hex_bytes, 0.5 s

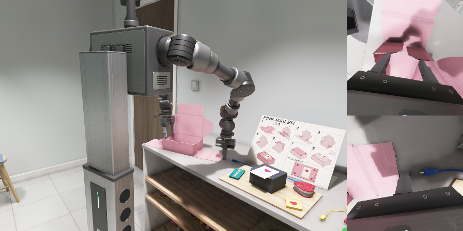R 319 530 1231, 0 100 0, 91 0 -42, 0. L -22 452 1444, 13 99 -6, 56 -2 83, 75. Base. Camera 542, 0 22 98, 100 -2 0

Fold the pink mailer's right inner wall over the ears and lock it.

80B80277C800800800FFF8008008008008008004F6800800800
